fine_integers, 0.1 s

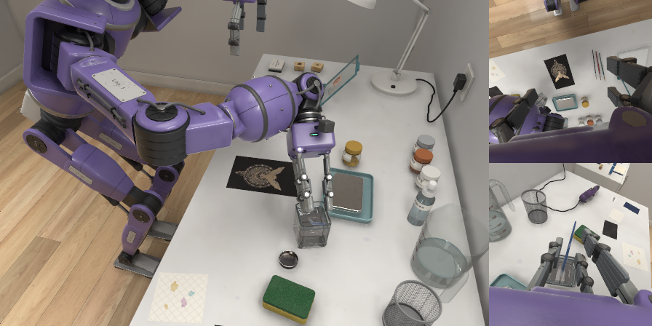R 723 -330 153, 28 -77 -57, -94 -34 0, 32. L 487 -43 350, 0 0 -100, 0 100 0, 128. Camera 713 -870 746, -19 71 -68, 97 26 -1
72285,-33000,15311,19663,-13740,10235,3199,48663,-4317,34967,-4,-31408,-7,12796

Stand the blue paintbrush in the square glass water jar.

71147,-29798,18250,19657,-13751,10228,3200,48634,-4291,35021,-4,-31416,8,12800
